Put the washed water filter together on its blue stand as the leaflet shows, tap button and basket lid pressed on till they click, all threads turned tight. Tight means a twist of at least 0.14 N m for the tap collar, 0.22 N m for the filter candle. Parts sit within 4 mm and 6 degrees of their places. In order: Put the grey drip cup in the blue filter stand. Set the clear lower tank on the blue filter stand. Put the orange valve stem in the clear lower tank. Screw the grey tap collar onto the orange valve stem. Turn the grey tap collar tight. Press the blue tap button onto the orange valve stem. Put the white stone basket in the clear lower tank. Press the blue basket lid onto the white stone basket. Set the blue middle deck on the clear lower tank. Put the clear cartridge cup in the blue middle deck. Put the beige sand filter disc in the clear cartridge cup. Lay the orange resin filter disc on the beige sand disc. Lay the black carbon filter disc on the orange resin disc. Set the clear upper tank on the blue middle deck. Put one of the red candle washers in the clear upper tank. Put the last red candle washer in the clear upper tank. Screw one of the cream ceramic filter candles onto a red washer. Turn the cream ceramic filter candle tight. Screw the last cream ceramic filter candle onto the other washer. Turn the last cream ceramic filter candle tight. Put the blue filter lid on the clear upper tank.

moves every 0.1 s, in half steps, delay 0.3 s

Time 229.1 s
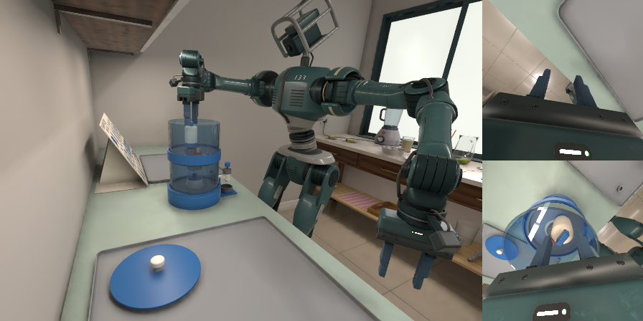C516 R462534464500600500519500598044e464494538 L587586341498600500412499547047e623500401

R500500500499392497500
R498500499499392497500
R498500499500392500500
R500500500500392500500
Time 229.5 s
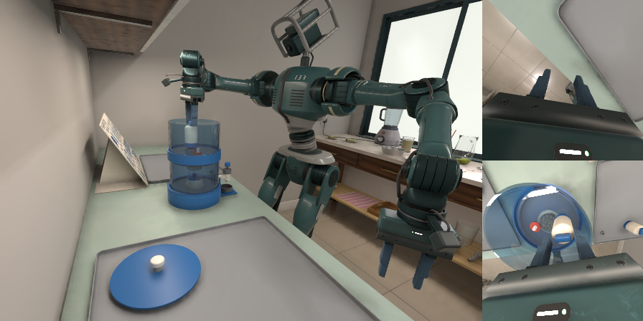C516 R462534465500600500432500573044e464494538 L587586341498600500412499547047e623500401

R500500500500390500500
R500500500500390500500
R500500500501392498500
R500500500499392497500
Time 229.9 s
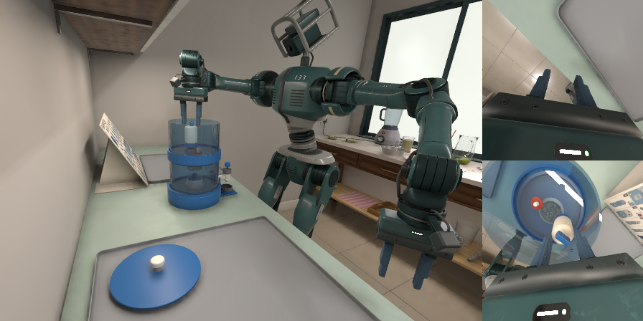C516 R462534464500600500400500498044e464493538 L587586341498600500412499547047e623500401

R500500500499392497500
R500500500500390500500
R500500500500390500500
R500500500500392500500
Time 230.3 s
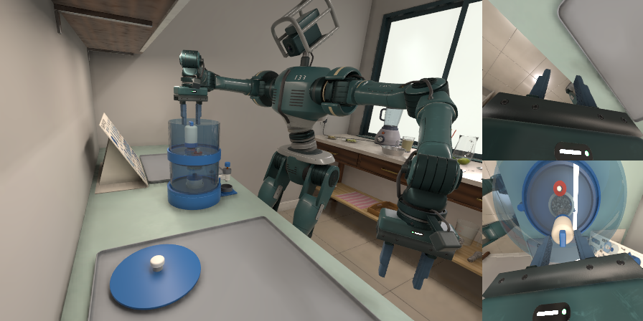C516 R462534464500600500427500432044e464493538 L587586341498600500412499547047e623500401

R500500500501392498500
R500500500501398498500
R500500500500438500500
R500500500500480500500
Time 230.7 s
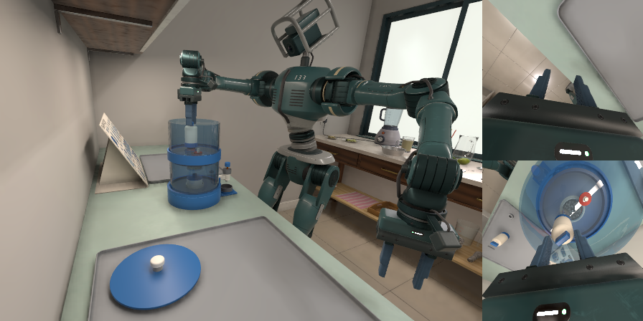C516 R462534465500600500501500400044e464493538 L587586341498600500412499547047e623500401

hold
R500500500500500500460
R500500500500500500460
R500500500500500500463
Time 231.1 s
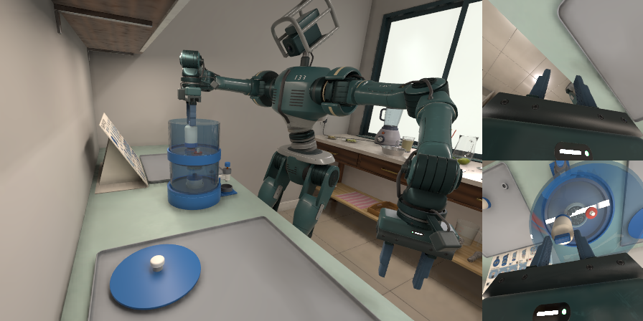C516 R462534465500600500539500408044e464493538 L587586341498600500412499547047e623500401

hold
R500500500500508500500
R500502500500548500500
R500504500500588500500
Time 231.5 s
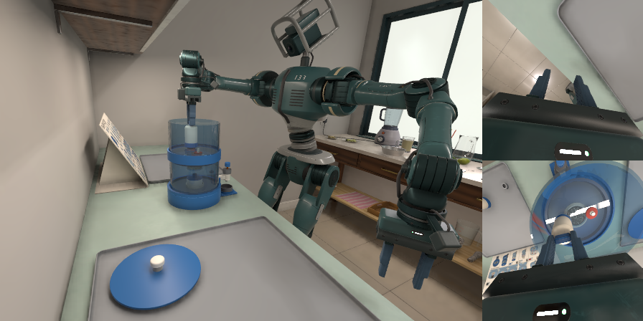C516 R462534465500600500539500408030e464493538 L587586341498600500412499547047e623500401

R500504500499604502500
R500506500499608502500
R500506500499610502500
R500506500500610500500
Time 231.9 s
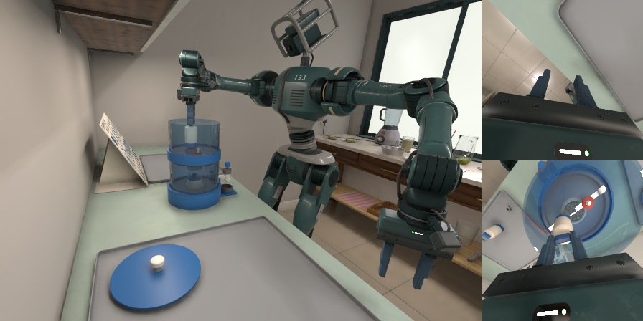C516 R462534465500600500495500400030e464493538 L587586341498600500412499547047e623500401

R500506500500610500500
R500506500501608503500
R500506500501608503500
R500506500501608503500
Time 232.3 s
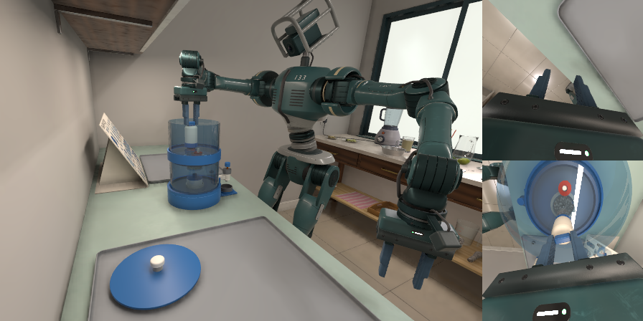C516 R462534464500600500416500446030e464494538 L587586341498600500412499547047e623500401

R500506500502610501500
R500506500502608501500
R500506500501608503500
R500506500501610503500
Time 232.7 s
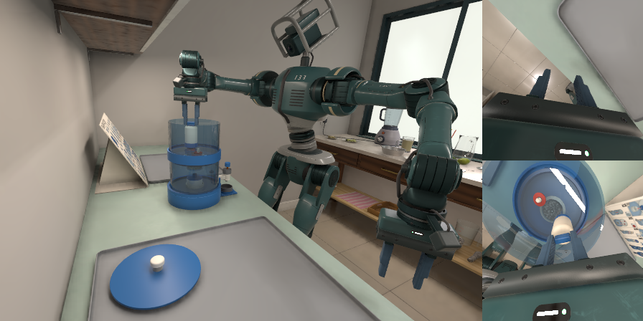C516 R462534464500600500403500526030e464494538 L587586341498600500412499547047e623500401

R500506500502608501500
R502506501502608501500
R502506501502608501500
R500506500502608501500
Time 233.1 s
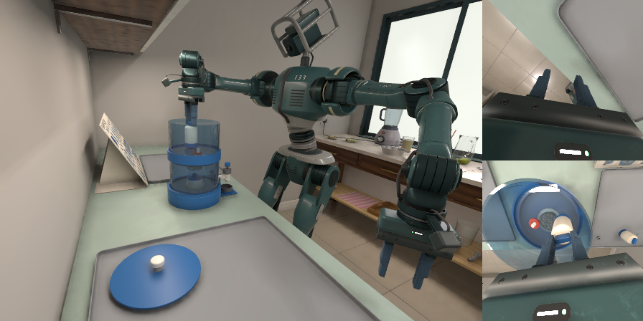C516 R462534464500600499446501584030e464494538 L587586341498600500412499547047e623500401

R500504500502610501500
R500504500502610501500
R500502500502608501500
R500500500502600501500
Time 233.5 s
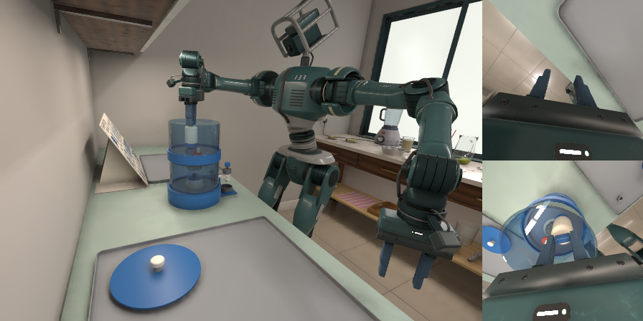C516 R462534465500600499536501593030e464494538 L587586341498600500412499547047e623500401

R500500500502562501500
R500500500500522500500
hold
hold
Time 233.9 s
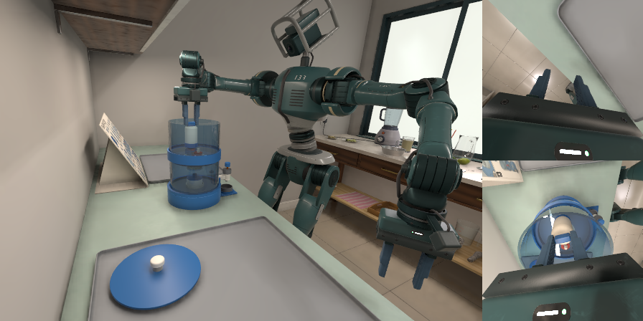C516 R462534465500600500587500550030e464494538 L587586341498600500412499547047e623500401

R501500498500488500514
R501500498500470500500
R500500500500438500500
R500500500500406500500
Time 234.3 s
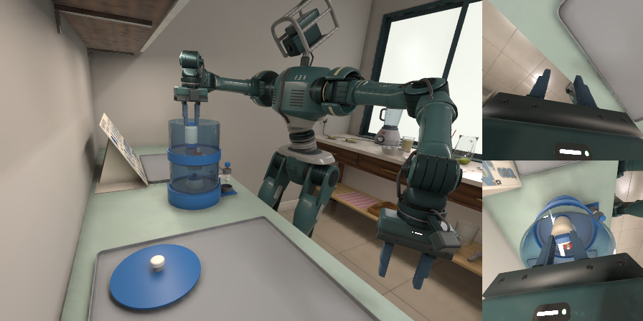C516 R462534464500600500586500552034e464494538 L587586341498600500412499547047e623500401

R500500500500394500500
R500500500501392498500
R500500500501390498500
R500500500500390500500
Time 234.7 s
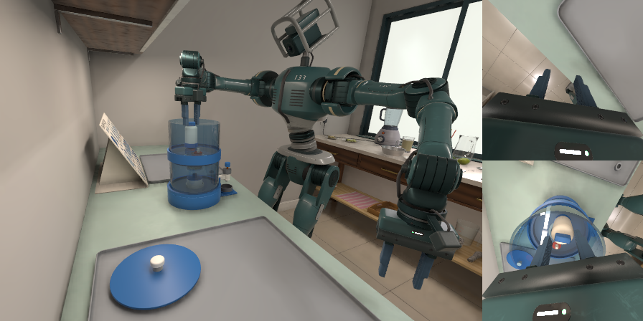C516 R462534464500600500548500588044e464494538 L587586341498600500412499547047e623500401

R500500500500392500500
R500500500500392500500
R500500500499390497500
R500500500499390497500
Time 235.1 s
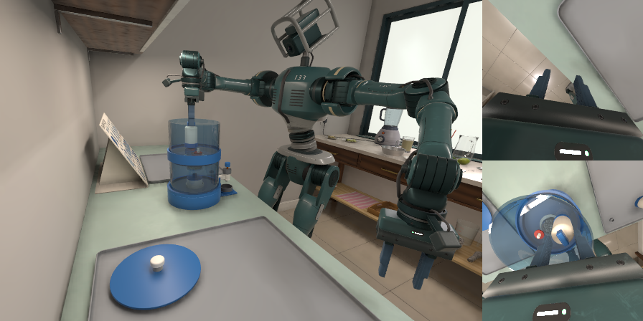C516 R462534464500600500467500594044e464494538 L587586341498600500412499547047e623500401

R500500500500392500500
R500500500500392500500
R500500500500392500500
R500500500500392500500
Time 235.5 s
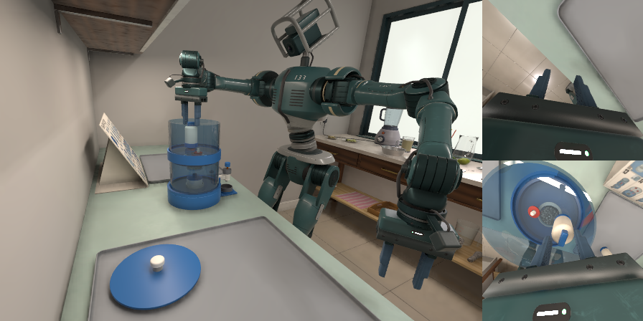C516 R462534464500600500404500529044e464494538 L587586341498600500412499547047e623500401

R500500500501390498500
R500500500501392498500
R500500500499392497500
R500498500499390497500
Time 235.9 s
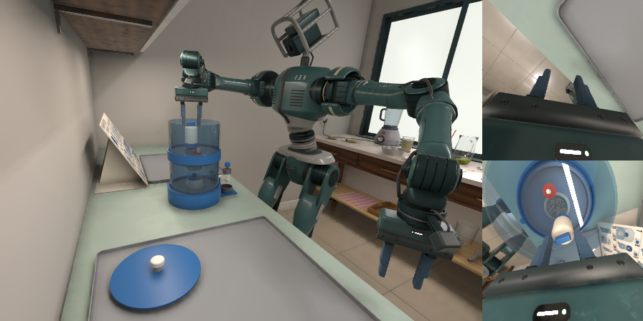C516 R462534464499600500410499457044e464493538 L587586341498600500412499547047e623500401

R500500500500392500500
R500500500500392500500
R500500500500392500500
R500500500501400498500
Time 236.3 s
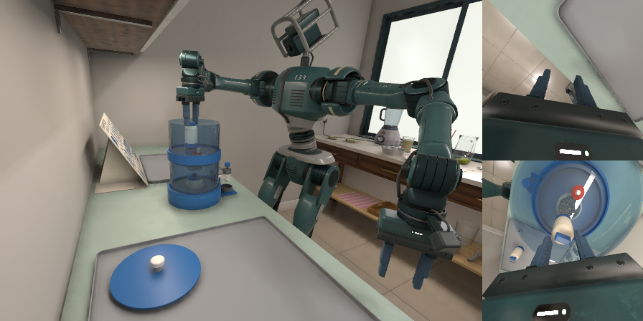C516 R462534464500600500471500404044e464493538 L587586341498600500412499547047e623500401

R500500500501438498500
R500500500500478500500
hold
R500500500500500500460
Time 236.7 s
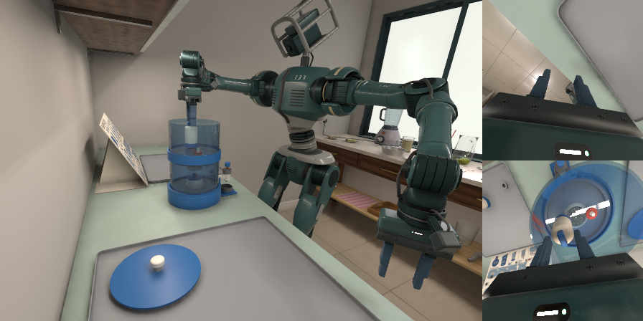C516 R462534464500600500545500411044e464493538 L587586341498600500412499547047e623500401

R500500500500500500460
R500500500500500500460
hold
hold
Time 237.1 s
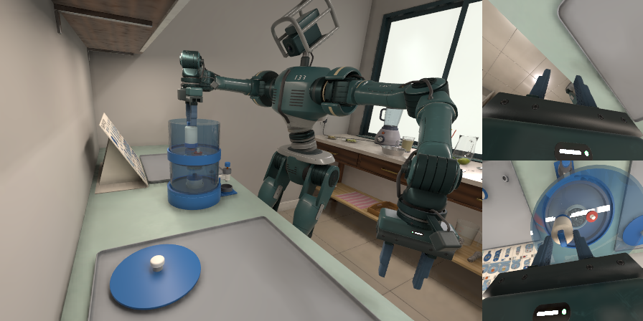C516 R462534464500600500549500413036e464493538 L587586341498600500412499547047e623500401

hold
hold
hold
R500500500500508500500
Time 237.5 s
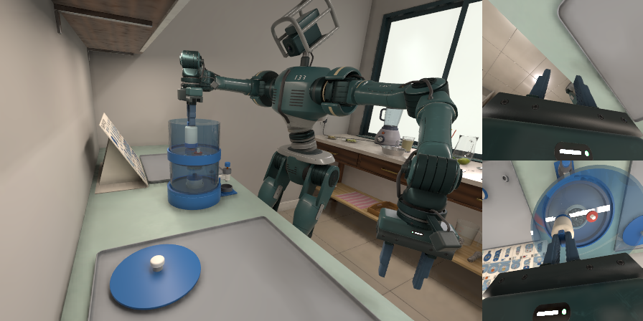C516 R462534464500600500549500413012e464493538 L587586341498600500412499547047e623500401

R500502500500546500500
R500504500500588500500
R500504500499606502500
R500506500499610502500
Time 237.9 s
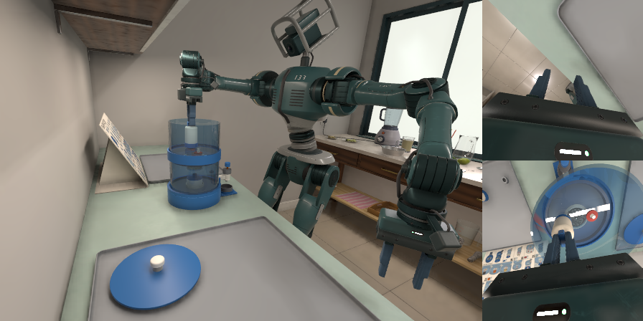C516 R462534464500600500542500409012e464493538 L587586341498600500412499547047e623500401

R500506500502610501500
R500506500502608501500
R499506502502608501500
R499506502501610503500
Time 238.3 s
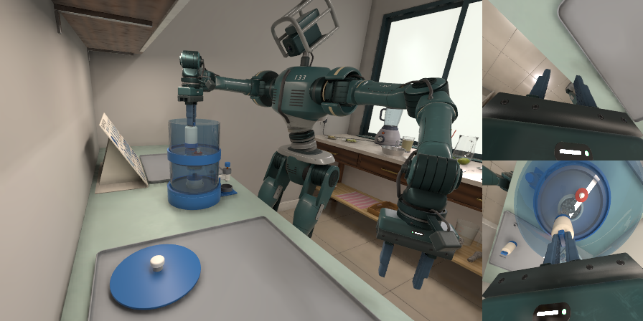C516 R462534464500600500455500411012e464493538 L587586341498600500412499547047e623500401

R499506502501610503500
R499506502502610501500
R500506500502608501500
R500506500502608501500
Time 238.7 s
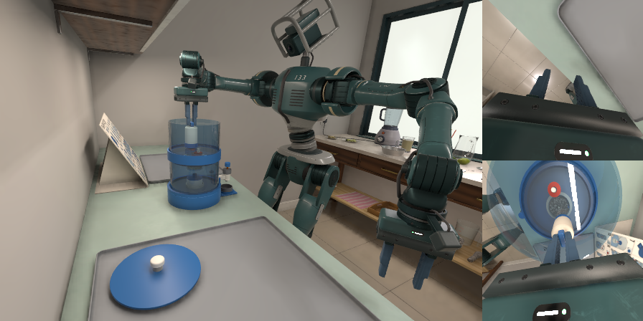C516 R462534464500600499404500474012e464494538 L587586341498600500412499547047e623500401

R500506500502610501500
R500506500502610501500
R500506500502608501500
R500506500502608501500
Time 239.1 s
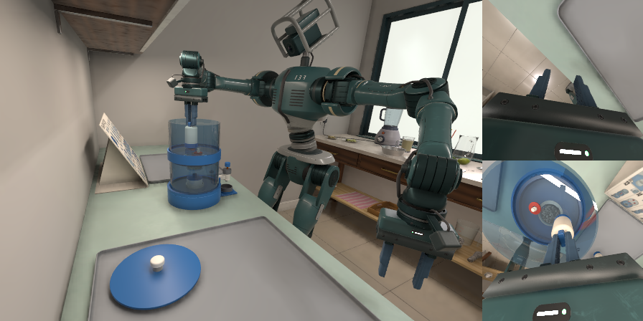C516 R462534464500600499411500545012e464494538 L587586341498600500412499547047e623500401

R502506501502610501500
R502506501502610501500
R500506500502608501500e501512498
R500504500502608501500
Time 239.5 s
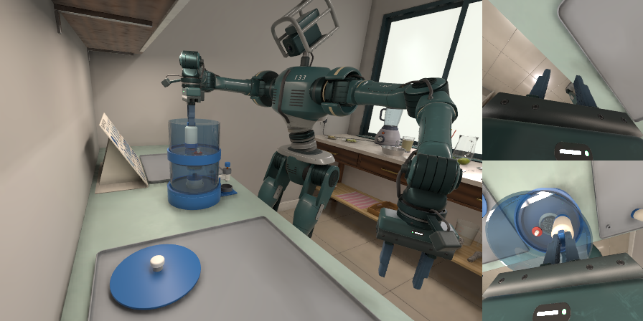C516 R462534464500600500484500599012e464494538 L587586341498600500412499547047e623500401

R500502500502610501500
R500500500501602503500
R500500500502562501500
hold
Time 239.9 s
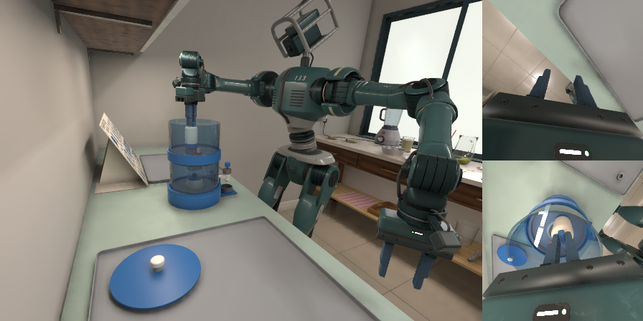C516 R462534464500600500554500584012e464495538 L587586341498600500412499547047e623500401

hold
hold
R500500500500488500532
R500500500500470500500
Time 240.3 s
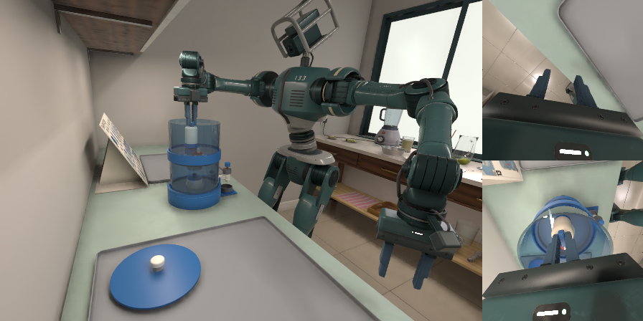C516 R462534465500600500581500558012e464495538 L587586341498600500412499547047e623500401

R500500500502438501500
R500500500502408501500
R500500500500394500500
R500500500499390497500
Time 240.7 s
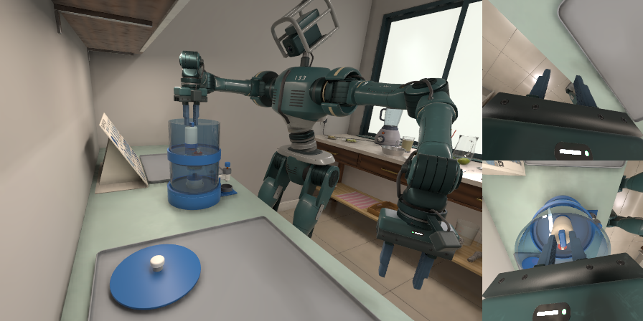C516 R462534464500600500564500577035e464495538 L587586341498600500412499547047e623500401

R500500500501392498500
R500500500500392500500
R500500500500390500500
R499500502501390498500
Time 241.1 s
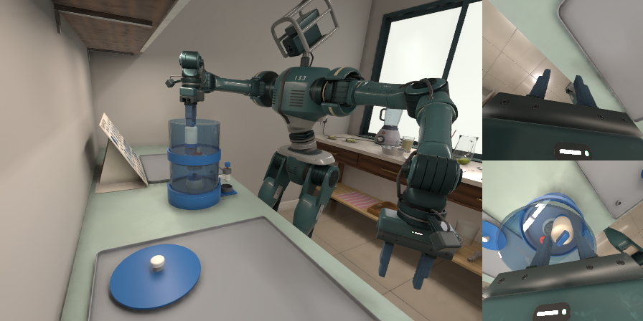C516 R462534465500600500497500600044e464495538 L587586341498600500412499547047e623500401

R500500500499392497500
R500500500498392499500
R500500500500392500500
R500500500500392500500
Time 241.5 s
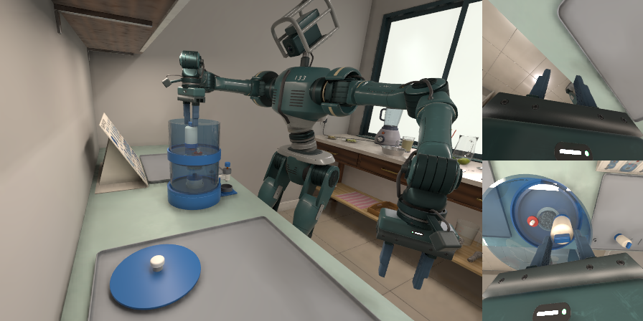C516 R462534465500600500424500565044e464494538 L587586341498600500412499547047e623500401

R500500500501390498500
R500500500501392498500
R500500500500392500500
R500500500498390499500
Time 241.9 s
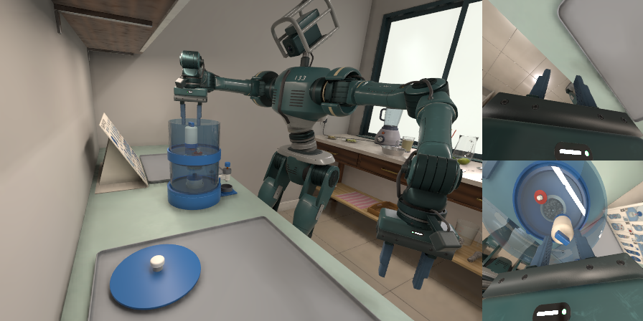C516 R462534465500600500401500487044e464494538 L587586341498600500412499547047e623500401

R500500500499390497500
R500500500501392498500
R500500500500392500500
R500500500500392500500
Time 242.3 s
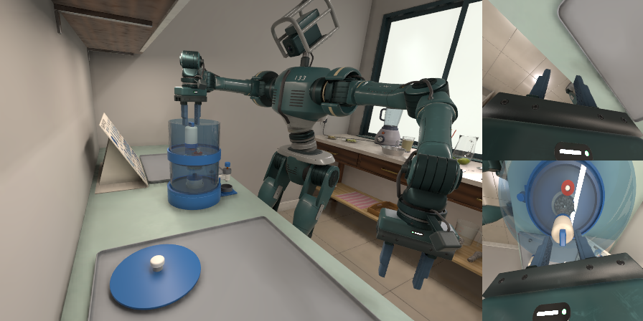C516 R462534465500600500443500418044e464494538 L587586341498600500412499547047e623500401

R500500500500392500500
R500500500500400500500
R498500499500436500500
hold
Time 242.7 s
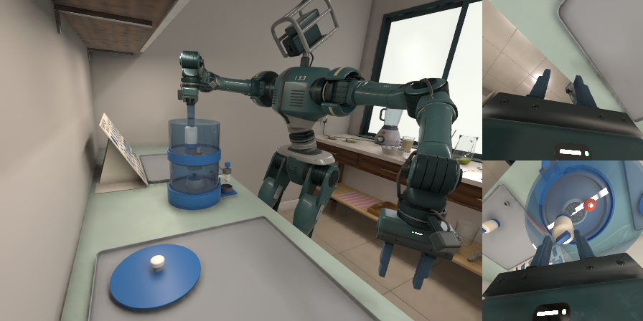C516 R462534465500600500533500406044e464494538 L587586341498600500412499547047e623500401

R500500500
R500500500500500500460
R500500500500500500460
R500500500501500498460
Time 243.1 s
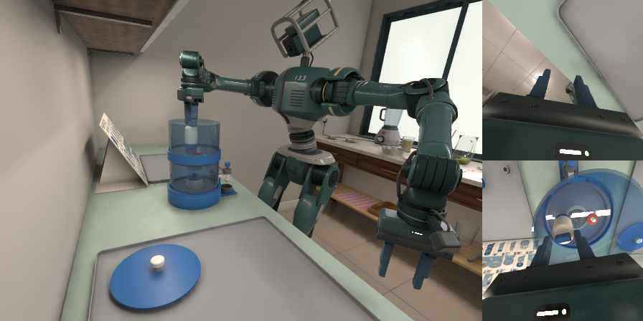C516 R462534465499600500558500419044e464494538 L587586341498600500412499547047e623500401

R500500500501500498465
hold
hold
hold
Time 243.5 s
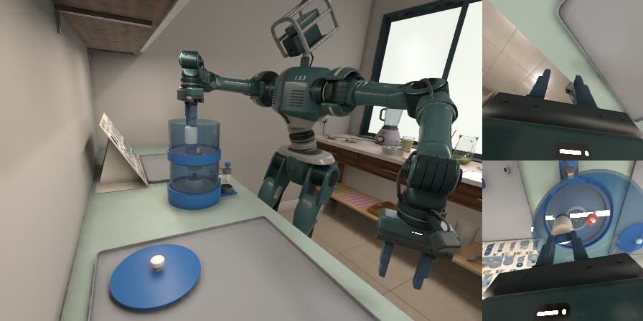C516 R462534465500600500558500419030e464494538 L587586341498600500412499547047e623500401

hold
R500504500500522500500
R500508500499560502500
R500514500499584502500
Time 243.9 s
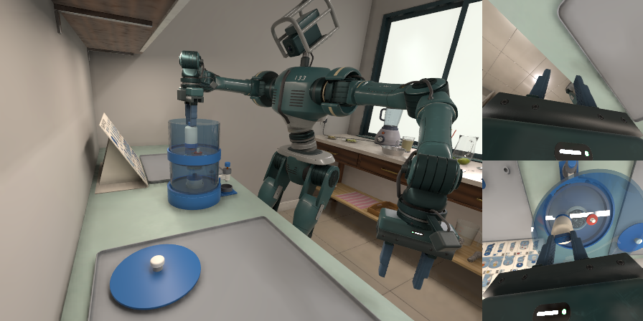C516 R462534465500600500558500419030e464494538 L587586341498600500412499547047e623500401

R500520500500590500500
R500526500500592500500
R500530500502592501500
R500532500503594499500
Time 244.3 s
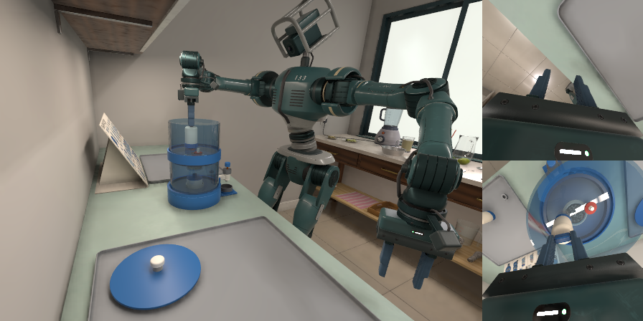C516 R462534465500600500515500401030e464494538 L588586342498600500412499547047e623500401

R500532500501592498500
R500530500501592498500
R500532500501592498500
R500532500503592499500
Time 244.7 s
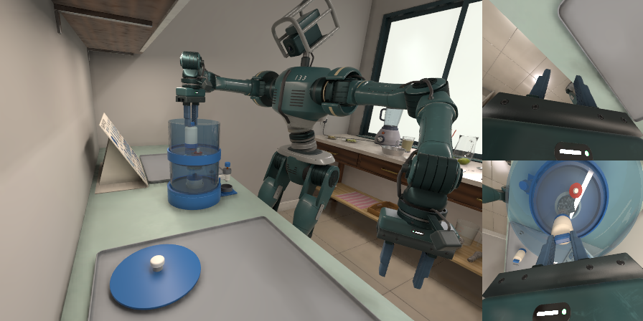C516 R462535465499600500447499415030e464494538 L588586342498600499412499547047e623500401

R500532500503592499500
R500532500502592501500
R500532500502594501500
R500532500502594501500
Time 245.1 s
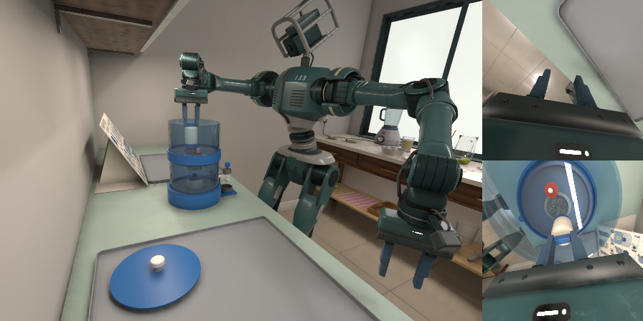C516 R462535465500600499403500477030e464495538 L588586342498600499412499547047e623500401

R500534500502588501500
R500534500503576499500
R500534500503564499500
R500534500503550499500
